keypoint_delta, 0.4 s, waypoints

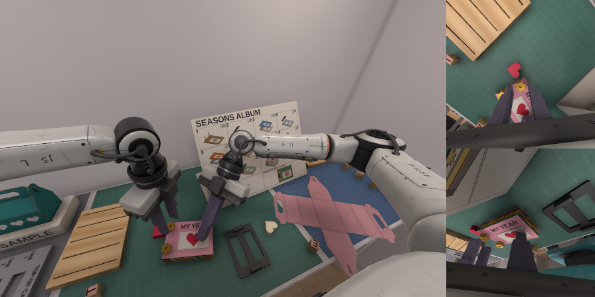R -53 415 197, -39 76 -53, 81 0 -59, 0. L -145 396 220, 0 100 0, 29 0 96, 33. Base. Head -26 36. Camera 1263, 0 58 81, 100 0 0

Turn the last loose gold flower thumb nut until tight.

R500507499497503504504502499 L499504501483500500519500496 B500500500
